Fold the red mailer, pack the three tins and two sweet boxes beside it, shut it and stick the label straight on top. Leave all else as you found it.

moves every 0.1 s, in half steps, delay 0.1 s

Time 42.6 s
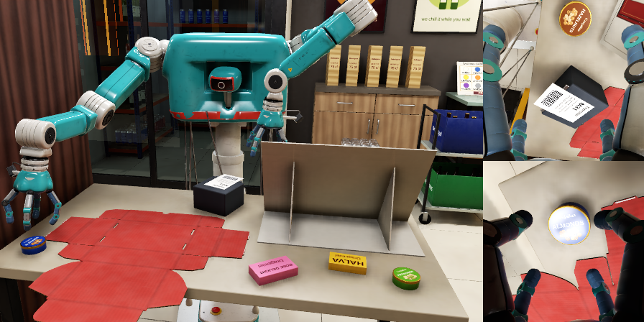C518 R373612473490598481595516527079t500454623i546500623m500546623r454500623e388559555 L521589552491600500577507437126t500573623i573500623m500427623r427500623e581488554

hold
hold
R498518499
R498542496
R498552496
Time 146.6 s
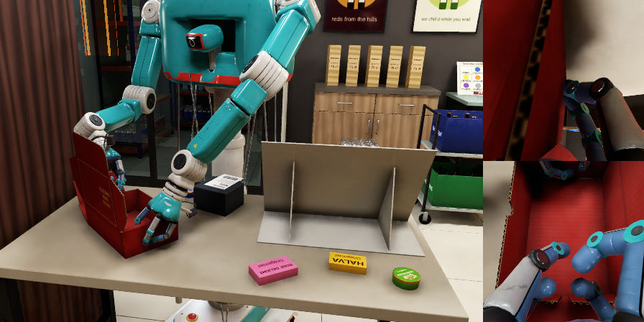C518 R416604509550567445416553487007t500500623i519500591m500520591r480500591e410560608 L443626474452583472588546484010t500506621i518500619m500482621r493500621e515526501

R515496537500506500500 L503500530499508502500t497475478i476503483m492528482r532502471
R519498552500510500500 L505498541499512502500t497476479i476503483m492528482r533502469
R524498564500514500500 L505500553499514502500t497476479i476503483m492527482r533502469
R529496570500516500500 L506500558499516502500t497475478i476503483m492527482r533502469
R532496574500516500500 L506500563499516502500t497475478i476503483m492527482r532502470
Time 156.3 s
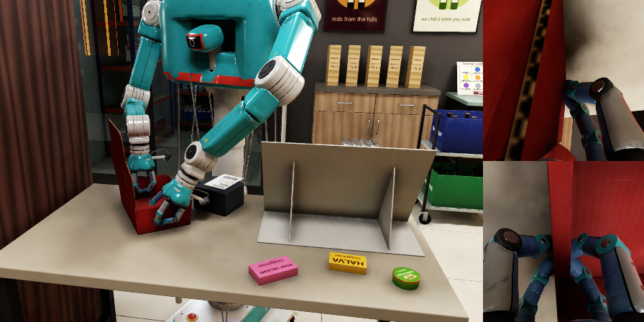C518 R421624550494599489469487406012t500484618i509500616m500509617r483500620e402563625 L445625501446583485581546463010t500505620i518500619m500482621r493500621e524529499

R497492501462498566500t500508496i489500494m500489493r518500489 Lt496475478i476506482m489524485r528506477
R498492499463496564500t500505498i493500496m500492495r513500492 Lt496475478i476506482m489524486r528506478
R498500499476496542500t500501500i496500499m500496497r508500496 Lt496476479i476506483m489524486r528506478
R500512500489498517500t500499502i499500500m500498499r504500498 Lt496476479i476506482m489524486r528506478
R500516500t500497502i501500501m500500499r501500499 Lt496475478i476506482m489524485r528506477
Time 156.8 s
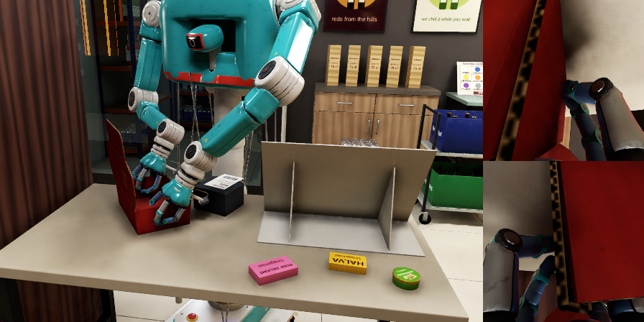C518 R420624550455582465483454413014t500483619i510500617m500510618r484500620e407565629 L445625500446582484581546464010t500505620i518500619m500482621r493500621e524529499

R502518501500500500500t500500501i498500499m500497498r504500498 Lt496475478i476506482m489524486r528506478
Rt500510495i487500492m500486490r516500491 Lt496476479i476506483m489524486r528506478
R499514502t500518488i477500482m500477482r528500480 Lt496476479i476506482m489524486r528506478
Rt500518488 Lt496476479i476506483m489524486r528506478
Lt496475478i476506482m489524485r528506477
Rt500516490 Lt496475478i476506482m489524486r528507478
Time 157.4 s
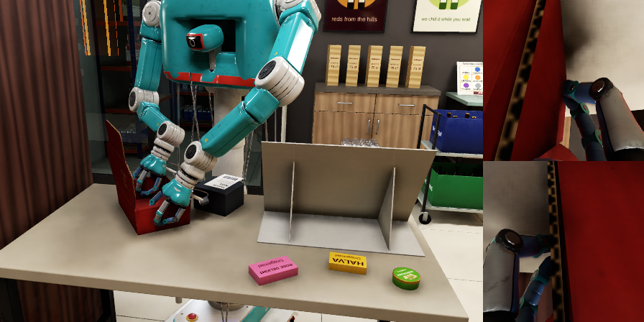C518 R420625549456583466483455413012t500484619i509500617m500509617r483500619e408565629 L445625500446582484581546464010t500505620i518500619m500482621r493500621e524530499

Lt496476479i476506483m489524486r528507478
R499514502t500514492i481500486m500481486r525500484 Lt496476479i476506482m489524486r528507478
R499520502t500510494i486500490m500485490r520500488 Lt496476479i476506483m489524486r528507478
R499526502t500507497i490500494m500490494r514500493 Lt496475478i476506482m489524486r528507478
R499530502t500502499i497500498m500496498r505500498 Lt496475478i476506482m489524486r528507478
R499532502t500499500i501500500m500501500r499500500 Lt496475479i476506483m489524486r528507478
R499532502t500499500i502500500m500502500 Lt496476479i476506483m489524486r528507478
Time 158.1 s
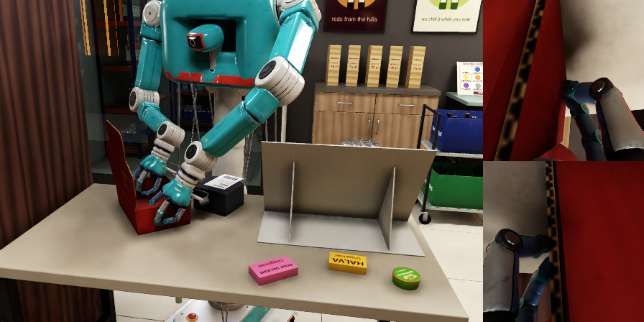C518 R420625549457583466482455413013t500483619i509500617m500510617r483500619e408565629 L445625500446582483581546464010t500505620i518500619m500482621r493500621e524530500

Ri501500500m500501500 Lt496476479i476506482m489524486r528507478
R498528503t500499500i502500500m500501500r499500500 Lt496476479i476506483m489524486r528507478
Rt500497500i503500501m500502500r498500500 Lt496475478i476506482m489524486r528507478
Ri503500501r498500500 Lt496475478i476506482m489524486r528507478
Rt500498500r498500500 Lt496476479i476506483m489524486r528507478
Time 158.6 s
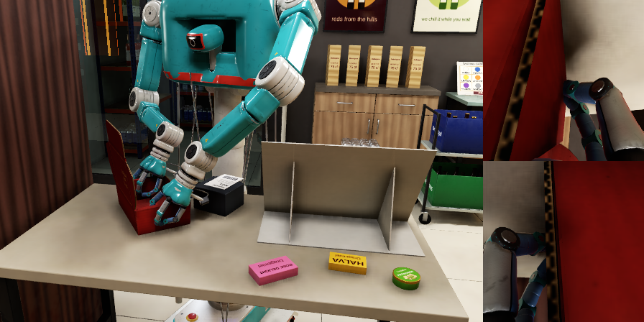C518 R421626549459585467481457412019t500480619i512500617m500512617r479500620e408565629 L445625500446582484581546464010t500505620i518500619m500482621r493500621e524530499

Lt496476479i476506482m489524486r528507478
R494520506t500496502i507500502m500507502r496500501 Lt496475478i476506482m489524486r528507478
R493506507t500492504i512500504m500512504r492500503 Lt496475478i476506482m489524486r528507478
R493492507t500490504i513500504m500513504r490500503 Lt496476478i476506482m489524485r528507478
R493490507t500491503i511500504m500511504r494500503 Lt496476479i476506482m489524486r527507478
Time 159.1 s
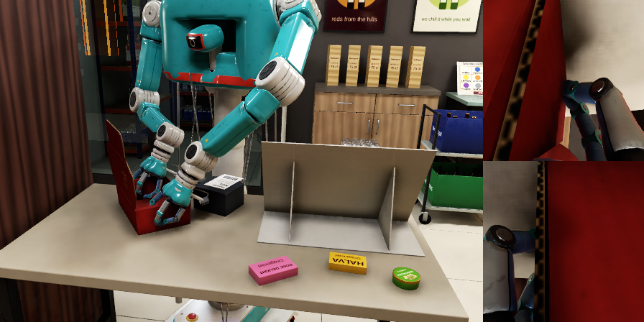C518 R421626549458584467481456412034t500473622i520500620m500520620r473500621e408565629 L445625500446582484581546464010t500505620i518500619m500482621r493500621e524530499

Rt500498501i507500502r498500501 L501500498t496475478i476506482m489524485r527507478
Rt500502500m500504501r501500500 Lt496475478i476506482m489524485r527507478
Ri503500501 Lt496476479i476506482m489524486r527507478
Rt500501500i500500501m500501500 Lt497481485i481505487m494520489r522503484
Rt500501500i501500500r501500500 Lt499493496i493502497m497507498r508502496
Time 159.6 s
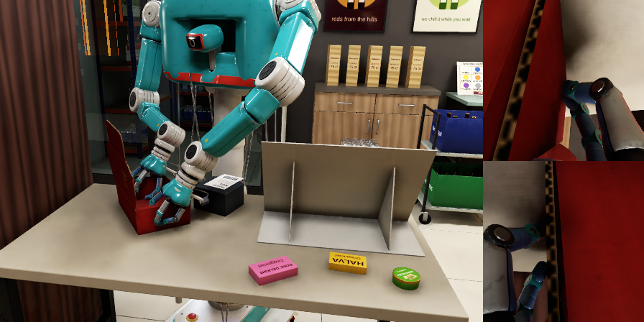C518 R420625549455583466483454413046t500470623i529500623m500529623r470500623e408565629 L445625500446582484581546464010t500505620i518500619m500482621r493500621e524530499

Lt500501500i501500500m500499500r499500500
Lt500502500i502500500m500498500r498500500
Lt500502499i503500500m500497500r497500500
Lt500503499i504500500m500496500r496500500
Lt500520501i516500503m500486501r480500501
Lt500524502i522500504m500482502r480500501
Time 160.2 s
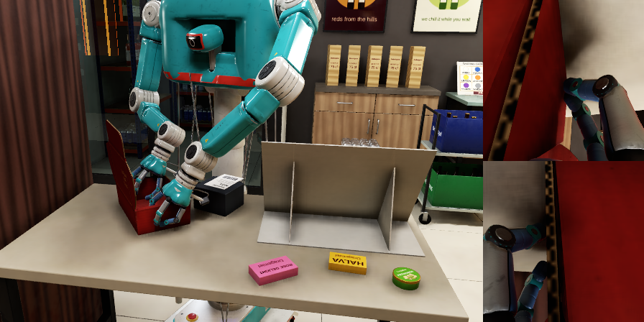C518 R420625549455583466483454413045t500471623i530500623m500529623r470500623e408565629 L445626500446582484581546463020t500510621i523500619m500477621r489500622e524529499

Lt500516502i523500503m500487501r484500501
Li518500501m500496501
R499498502t500498500i502500500m500503500r498500500 L500498500t500502500i514500499m500501500r495500500
R493488500500496500500 L498494503t500502500m500504500r497500500
R485480498500492500500t500498500e472492504 L496490507498496499500i508500500m500504500
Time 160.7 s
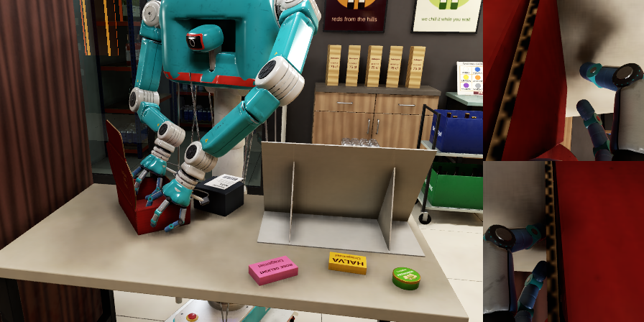C518 R420624549456583466483455413047t500470623i531500623m500530623r470500623e407565630 L445625500446582485581546463053t500531623i547500622m500464623r470500623e524529499

R489482498 L496490507
L498494503499498502500i496500501m500503500
Li491500500
R502498501 Li490500500m500502500
Li490500500
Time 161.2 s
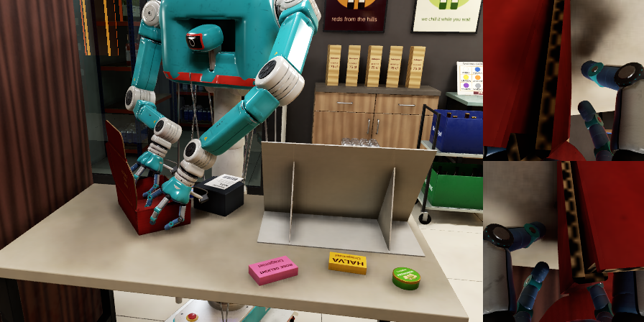C518 R418622549457583464486454412050t500468623i532500623m500532623r469500623e404564630 L445624501446582483581546465050t500532623i549500623m500468623r468500623e524529499

Li492500500
L498496499t500498500m500503499r504500499
Lt500490497i484500498m500515495r516500495
Lt500482494i474500494m500525490r526500490
Lt500483494i474500493m500524490r525500490
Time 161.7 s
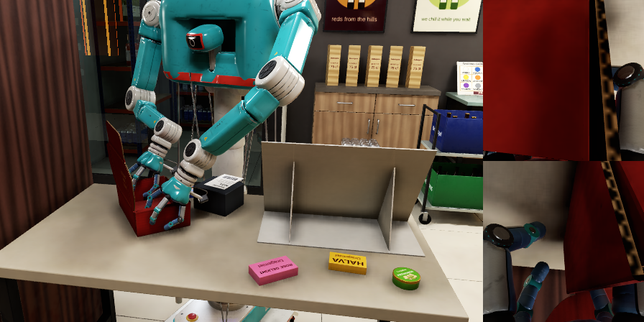C518 R418622549457583464486454412050t500468623i532500623m500532623r469500623e404564630 L444624501446582483581546465045t500530622i542500623m500472622r471500622e524529499

Lt500489497i484500496m500515495r515500495
Lt500496500i499500501m500504501r501500502
Lt500500502i507500504m501500502r497501504
L500498500t500502502i510500504m501497502r494501504
Lt500504502i511500503m501495502r492501504e513514506
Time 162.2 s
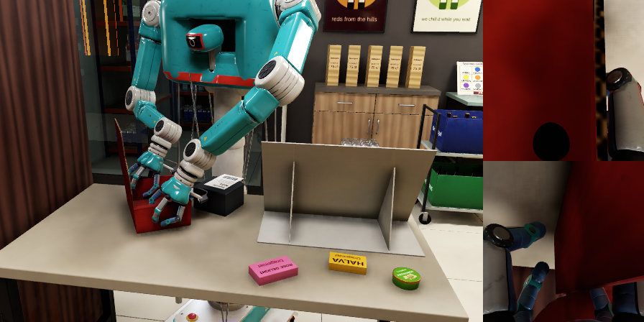C518 R418622549457583464486454412050t500468623i532500623m500532623r469500623e404564630 L444624501446582483581546464020t500518621i523500620m500485620r485500620e524529499

L501498503m501495502r494501502e528528512
Lt500503501i506500501m501495502e534534517
Li505500500e532536520
L502500501t500502500i504500500e530538523
Lm500499500r499500500e530538528
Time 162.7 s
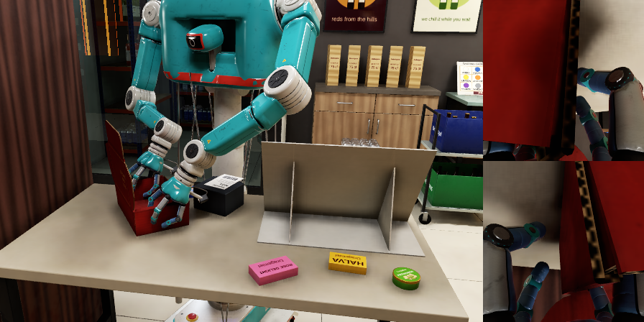C518 R418622549457583464486454412050t500468623i532500623m500532623r469500623e404564630 L444624501446582483581546464031t500523623i534500623m500478623r478500623e532538504

L502500501500500500500i502500500e527540533
Lt500501500e524540536
R502492501 L502494501501500498500e520534532
R503472502499500497500 L502472501502502497500e516508508
R508452503503504492500 L500450500503504492500t500507500i495500500m500491500r491500500e507480478
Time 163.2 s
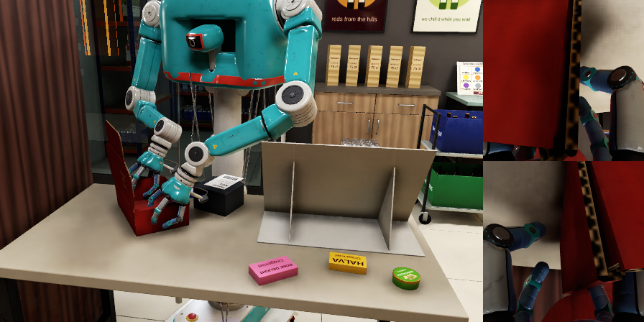C518 R418621549457583464486454412050t500468623i532500623m500532623r469500623e404564630 L444623501447583484582546465035t500524623i537500623m500476623r476500623e538546510

R522442507510512480500 L499438497507510481500t500508501m500489500r490500500
R532442508515518469500 L501440498515516469500t500507501r491500500
R535450508511516464500 L502448501523518467500t500503500i496500500m500497500r496500500
R533460504501510461500 L503460507532516471500t500500499i498500501m500501500
R527476498484500457500 L504472517546514479500t500499500i500500501r501500500
